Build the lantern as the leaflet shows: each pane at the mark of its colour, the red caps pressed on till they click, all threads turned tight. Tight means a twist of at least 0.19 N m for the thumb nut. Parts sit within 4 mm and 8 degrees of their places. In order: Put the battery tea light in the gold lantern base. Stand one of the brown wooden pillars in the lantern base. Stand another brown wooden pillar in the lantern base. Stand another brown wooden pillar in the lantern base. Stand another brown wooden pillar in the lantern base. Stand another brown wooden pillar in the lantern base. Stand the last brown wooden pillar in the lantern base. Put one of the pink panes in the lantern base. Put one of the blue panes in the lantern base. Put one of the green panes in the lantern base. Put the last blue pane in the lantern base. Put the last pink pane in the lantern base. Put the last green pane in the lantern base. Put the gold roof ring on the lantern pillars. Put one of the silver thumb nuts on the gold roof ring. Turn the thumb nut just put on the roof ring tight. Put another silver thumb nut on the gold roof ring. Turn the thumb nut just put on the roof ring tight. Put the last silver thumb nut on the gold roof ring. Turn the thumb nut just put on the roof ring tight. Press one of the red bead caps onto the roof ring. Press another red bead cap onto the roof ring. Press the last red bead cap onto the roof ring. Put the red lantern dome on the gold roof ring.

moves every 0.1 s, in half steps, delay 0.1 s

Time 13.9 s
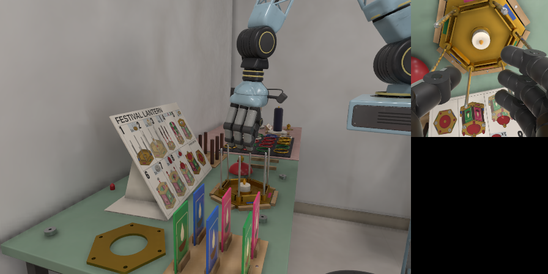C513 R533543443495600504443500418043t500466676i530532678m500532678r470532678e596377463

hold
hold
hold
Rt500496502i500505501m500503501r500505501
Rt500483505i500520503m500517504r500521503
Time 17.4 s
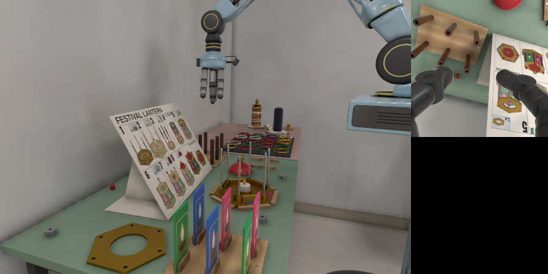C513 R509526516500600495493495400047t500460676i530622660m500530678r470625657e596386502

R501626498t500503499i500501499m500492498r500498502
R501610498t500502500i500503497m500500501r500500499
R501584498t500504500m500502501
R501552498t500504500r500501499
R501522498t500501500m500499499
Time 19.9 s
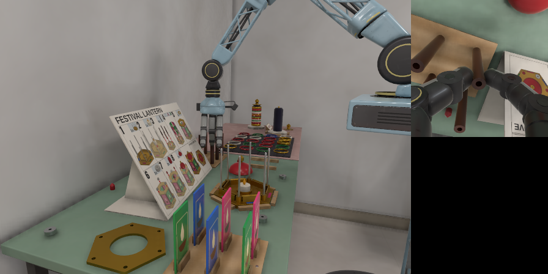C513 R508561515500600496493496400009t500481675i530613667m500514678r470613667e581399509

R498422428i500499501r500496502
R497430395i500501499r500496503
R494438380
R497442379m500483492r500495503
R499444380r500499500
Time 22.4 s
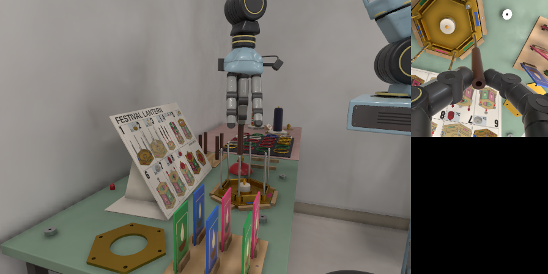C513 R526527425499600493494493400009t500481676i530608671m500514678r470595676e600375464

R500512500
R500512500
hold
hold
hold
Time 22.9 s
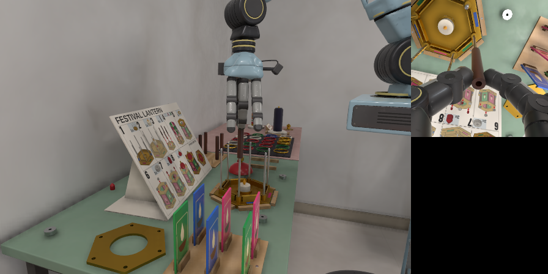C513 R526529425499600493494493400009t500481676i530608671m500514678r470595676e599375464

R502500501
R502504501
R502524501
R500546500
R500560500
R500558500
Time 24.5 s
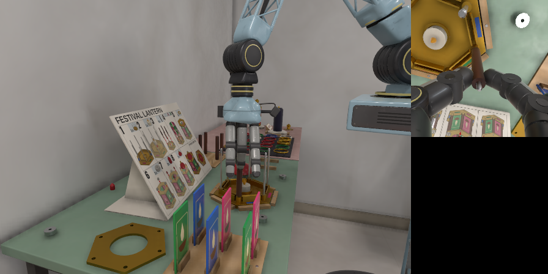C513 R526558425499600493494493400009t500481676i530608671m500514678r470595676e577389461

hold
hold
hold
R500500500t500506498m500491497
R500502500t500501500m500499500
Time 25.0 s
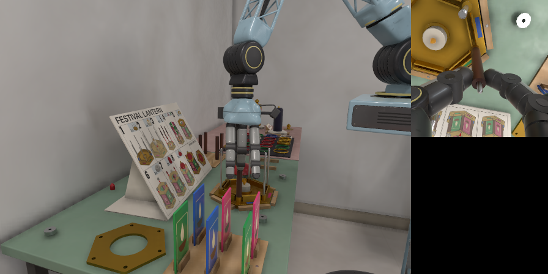C513 R526558425499600493494493400010t500481676i530608670m500514678r470595676e577389461

Rt500499500m500501500
R502500501
R502498501t500499500m500500499
R500490500t500498500m500500499
R499460502t500495500i500501499m500505500r500502499
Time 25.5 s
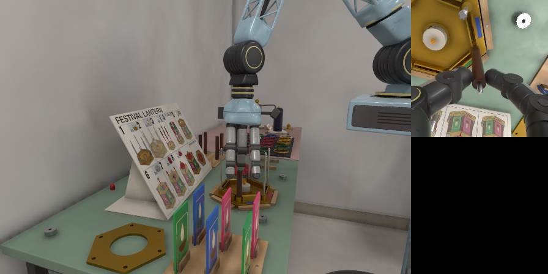C513 R526557425499600494494493400014t500479676i530608671m500516678r470595676e577388461

R498426508t500490500i500508494m500511500r500515492
R498406537t500489500i500511492m500513500r500517491
R494410568i500511492r500516490
R489440603t500496500i500506495r500515489e557472547
R488474625501500498500t500499500i500505496r500513490e532488550
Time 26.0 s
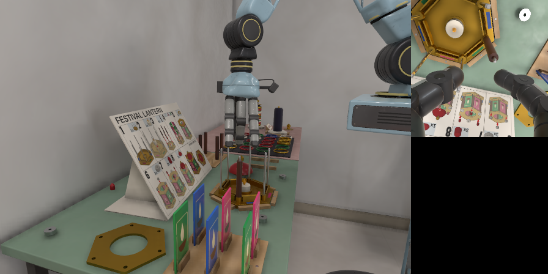C513 R525538437499600494494493400038t500468676i530617664m500529678r470614665e593379469

R487502635i500507494
R486516637i500507494r500505496
R486520637i500504496
R487520635503502499500i500503497
R488520634i500504497
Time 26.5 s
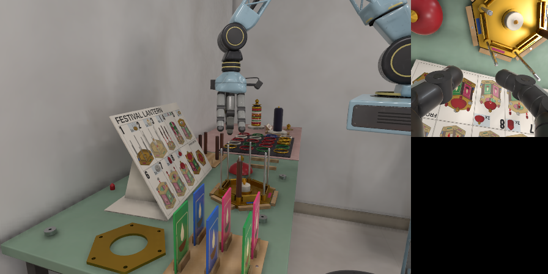C513 R521541471500600494494494400038t500468676i530621660m500530678r470624657e594381486

R488520634
R488520634i500503497
R487520635
R488520634
R486522633504500500500
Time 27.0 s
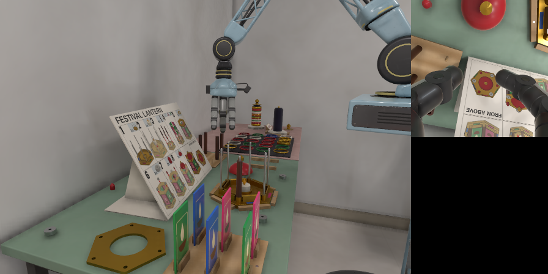C513 R517546505500600494493494400038t500468676i530625657m500530678r470624657e593389503

R488524629
R488528618
R491532589
R496532556
R497522521
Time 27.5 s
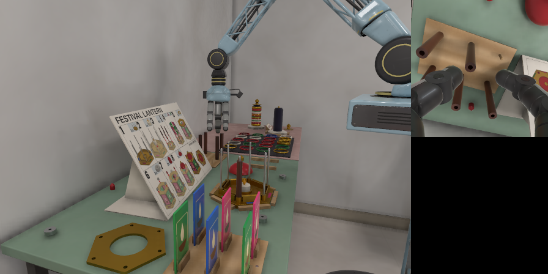C513 R514553531500600495493495400038t500468676i530625657m500530678r470624657e590398517

hold
R500500500
hold
R500500500
R499510497t500504500m500497500
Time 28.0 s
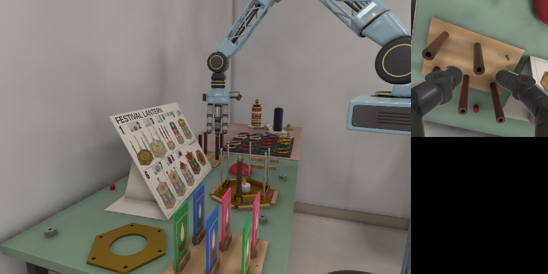C513 R514554532500600496493496400038t500468676i530625657m500530678r470624657e590398517

R499526497t500506500m500496500
R498540499m500496500
R500542500t500506500m500496500
R500530500t500506500m500496500
Rt500505500m500496500
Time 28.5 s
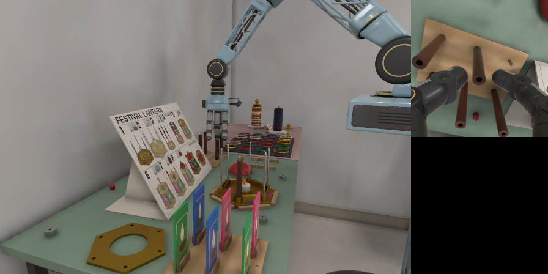C513 R514563531500600496493496400026t500475676i530625657m500524678r470624657e586403519

R500502500t500505500m500496500
Rt500505500m500496500
Rt500505500m500496500
Rt500505500m500496500
Rt500504500m500496500
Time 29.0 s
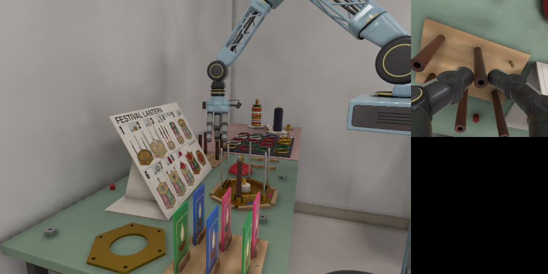C513 R514563531500600496493496400014t500482676i530625657m500519678r470624657e585403519

Rt500501500m500499500
Rt500504498i500498502m500493497r500498502
R501496498t500509496i500493506m500487494r500493506
R501468494t500511495m500483493
R500438482i500492506r500492506
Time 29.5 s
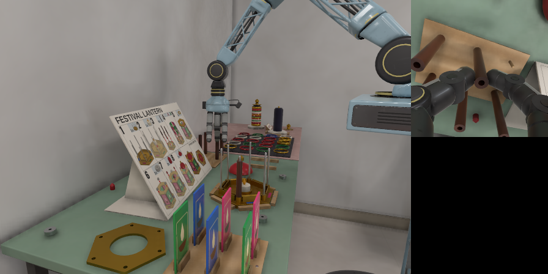C513 R514561531500600496493496400010t500484675i530620661m500517677r470619662e586402519

R499426446t500511496i500492506r500492506
R499436409i500492506r500492506
R497446384i500492505r500492505
R498450377t500510496i500492505r500492505
R500452378i500492505m500483494r500492505e509460425
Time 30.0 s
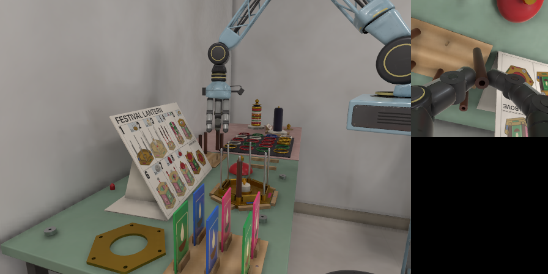C513 R514545509499600496493496400009t500485675i530608669m500517677r470607670e592389504

R498454377498502499500i500492505r500492505
R496456377i500492505
R498456377
R500456378
R500456378
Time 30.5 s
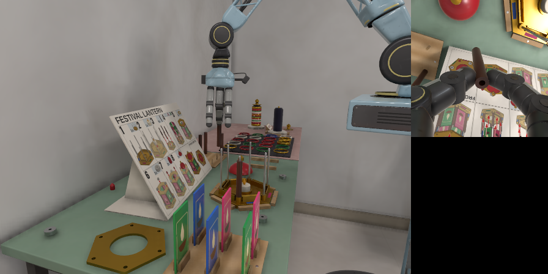C513 R514534478500600496492496400009t500484675i530598675m500517678r470600675e595381486

R498454377i500500499
R498456377
R498460382
R497468388i500497501
R499484413
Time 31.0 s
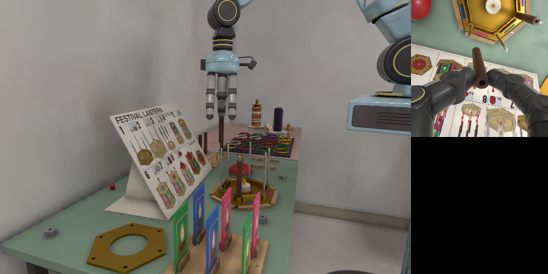C513 R514523447500600496492496400009t500484675i530597675m500517678r470599675e598377473

R499500442
R499506473
hold
hold
R502500501
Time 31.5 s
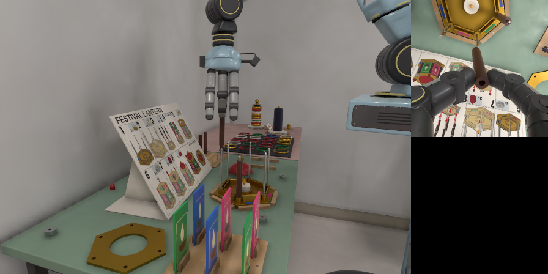C513 R514523440500600496492496400009t500484675i530595676m500517678r470599675e596377470

hold
R501502503497500501500
R500502504491500500500
R500504504488500501500
hold
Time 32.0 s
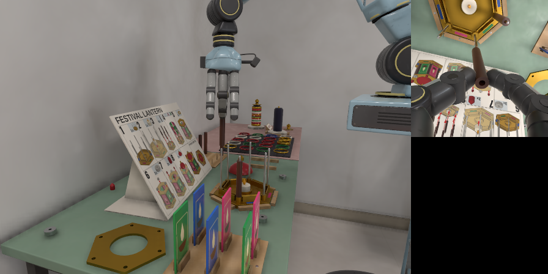C513 R514524440500600491493491401009t500484675i530595676m500517678r470599675e596377473

R500500500
hold
hold
hold
R500502500
R499506502
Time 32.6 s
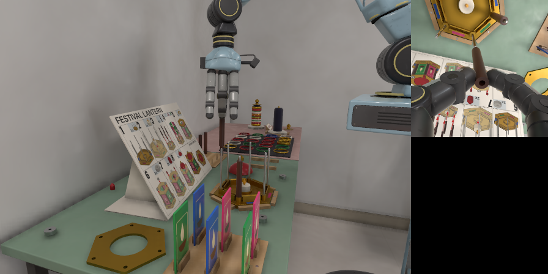C513 R514524440499600490492490401009t500484675i530595676m500517678r470599675e596378473

R501510503
R502512501
R500512500
R500510500
R500506500
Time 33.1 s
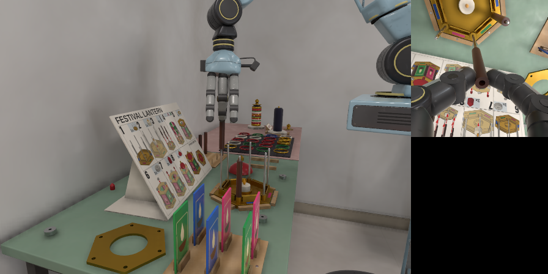C513 R514527440499600490493490401009t500484675i530595676m500517678r470599675e595379474

hold
hold
hold
R499526502
R500552500
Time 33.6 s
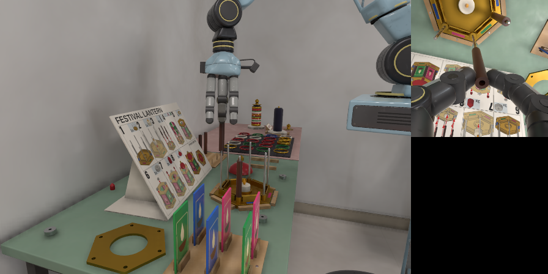C513 R514528440499600490492490401009t500484675i530595676m500517678r470599675e593379474

R500566500
R500560500
R500552500
R500550500
R500546500
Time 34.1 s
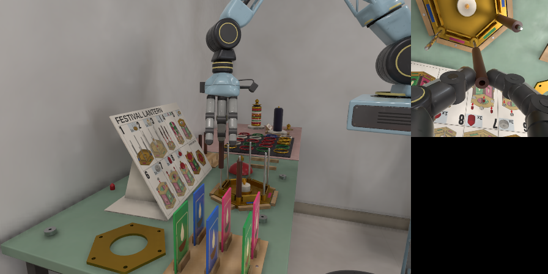C513 R513544440500600490492490401009t500484675i530595676m500517678r470599675e583386475

R500544500
R502542501
R500542500
R500540500
R500536500
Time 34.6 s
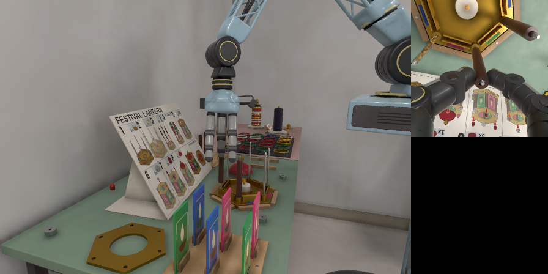C513 R514555440500600490492490401009t500484675i530595676m500517678r470599675e575391475

R500522500
R502508501
hold
hold
hold
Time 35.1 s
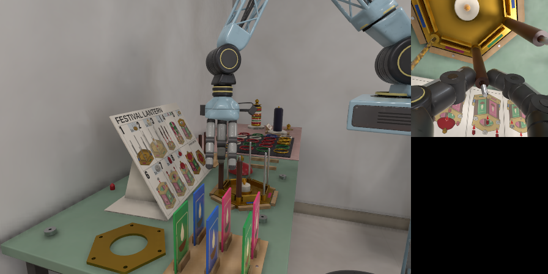C513 R514558440499600490492490401009t500485675i530595676m500517678r470599675e573393474

R500502500t500505498m500491497
Rt500501500m500499500
Rt500499500m500501500
R500500500t500499500
R500498500t500499500m500500499
R500490500t500498500m500501500
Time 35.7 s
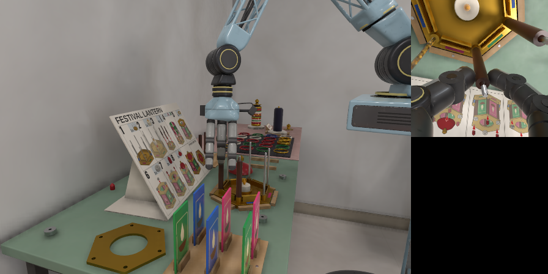C513 R514558440499600490492490401013t500483676i530595676m500519678r470599675e573393474

R499462502t500494500i500502499m500505500r500502499
R501428503t500488500i500515492m500509500r500513492
R501396512t500487500i500517491m500511500r500514491
R503384526i500516490m500507500r500514491
R505398560501500498500i500515489m500502500r500513490e580452513
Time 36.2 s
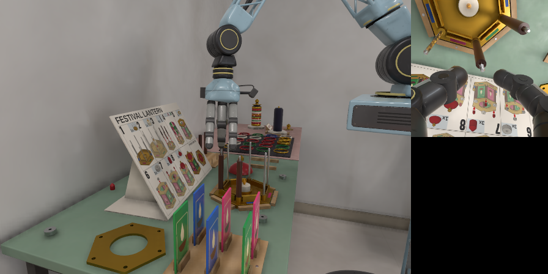C513 R514539442499600490492490401036t500471676i530610668m500530678r470613667e587383476

R508426592i500513490r500511491
R507468616501500498500i500509494r500505495
R508500630503500499500i500505496r500505496
R508522632i500502498r500505496
R510528629503500499500
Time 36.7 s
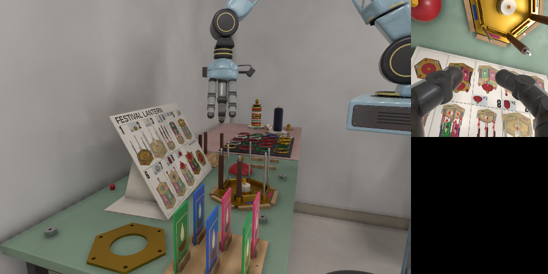C513 R515531470499600492493491401038t500468676i530624658m500529678r470621661e597380486

R512532629r500504496
R512532629503500499500
R510532629
R508530628504500500500
R509530630
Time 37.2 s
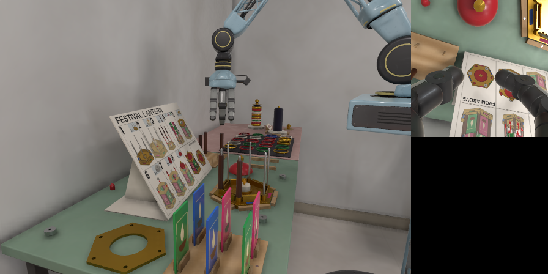C513 R518539503500600493493493401038t500468676i530624657m500529678r470624657e597385501

R508530628
R510532629504500500500
R509532626
R509534621
R509536613
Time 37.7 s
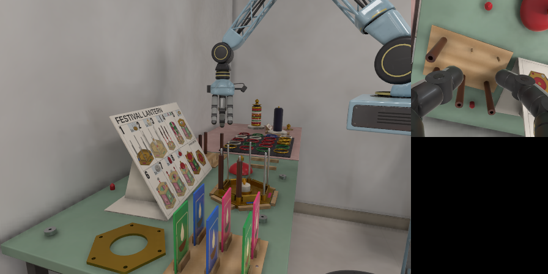C513 R519547535500600494493494400038t500468676i530624657m500529678r470625657e597394517

R507540583
R504538548
R502524519
hold
hold
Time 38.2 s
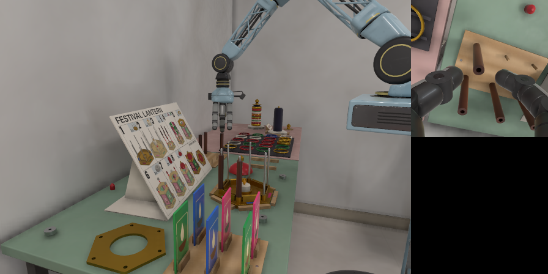C513 R520554548500600495493495400038t500468676i530624657m500529678r470625657e595400525

R499498497502500501500
R498500499
R498510499t500504500m500497500
R496528498t500505500m500495500
R496542498t500505500
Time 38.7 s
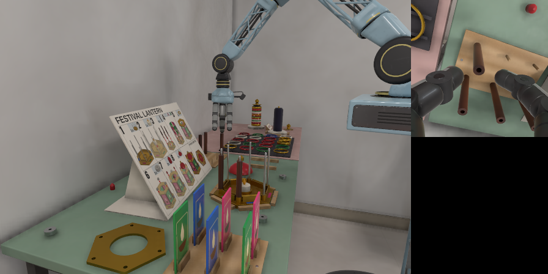C513 R520557547499600495493495400033t500471676i530624657m500527678r470625657e594401525

R498542499t500505500m500495500
R502530501t500505500m500495500
Rt500505500m500495500
Rt500505500m500495500
Rt500505500m500495500
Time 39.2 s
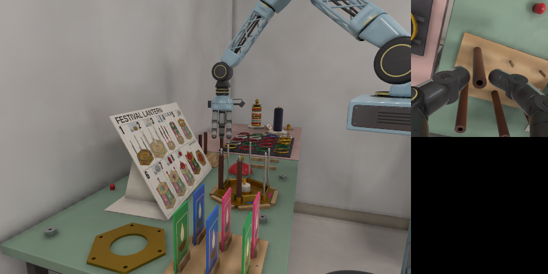C513 R520563547500600495493495400019t500478676i530624657m500520678r470625657e591405527

Rt500505500m500495500
Rt500505500m500495500
Rt500501500m500499500
Rt500504498i500498502m500493497r500498502
Rt500508496i500495504m500487494r500493506
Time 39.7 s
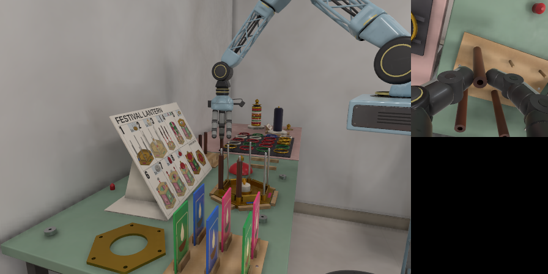C513 R520563547500600495493495400012t500481676i530624657m500516678r470624657e591405527

R501496498t500511495i500493506m500482492r500493506
R499468493t500510496i500492506m500484493r500492506
R500438480i500492506m500483493r500492506
R501430441i500492506r500492506
R505446401i500492505r500492505
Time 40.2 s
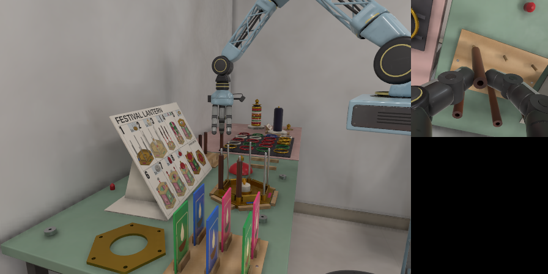C513 R520553542499600496493496400009t500482675i530613666m500515677r470613666e595398522

R502460375i500492505r500492505e502448421
R502464368i500492505r500492505
R504466369i500492505r500492505
R508468371i500492504r500492504
R509468372i500491504r500494503
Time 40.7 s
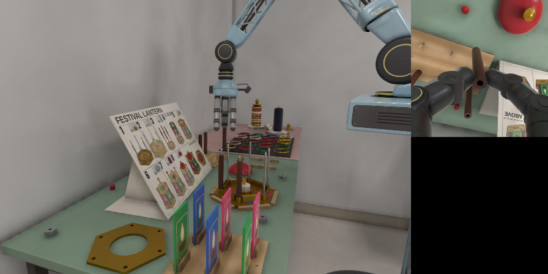C513 R521544510499600496493496400009t500482675i530601673m500515677r470601674e596386502

R514466372
R518466372i500496502r500496502
R522464373498502499500
R526464375
R531464378
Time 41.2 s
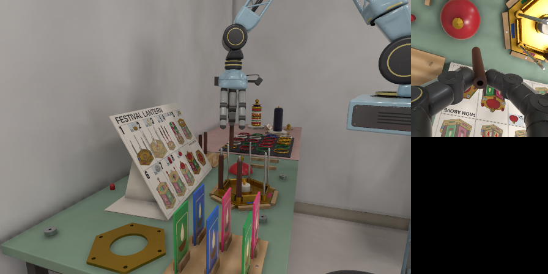C513 R526535478499600496492496400009t500482675i530594676m500515677r470595676e602377484

R536462377
R539462379
R542462378
R543464381
R542466383
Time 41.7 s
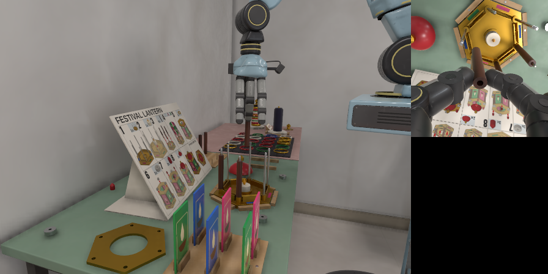C513 R537526447499600496492496400009t500482675i530594676m500515677r470595677e612370469

R540472391
R531488415
R520502443
R508508473
hold
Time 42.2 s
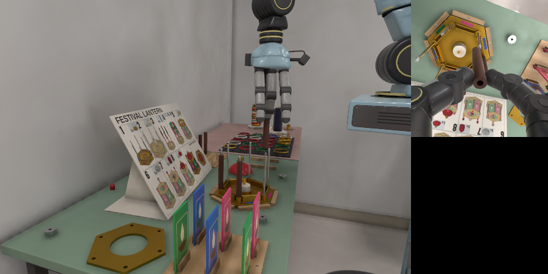C513 R544523428500600496492496400009t500482675i530594676m500515677r470595677e616368462

R500500500
hold
hold
R500502500497500501500
R499506502496500500500
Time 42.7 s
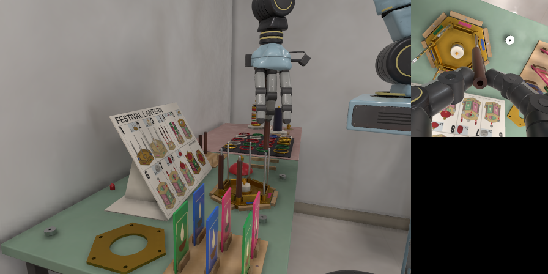C513 R544523428500600495492495400009t500482675i530594676m500515677r470595677e616369462

R501510503496500500500
R499512502497500501500
R502512501
R502512501
R502510501
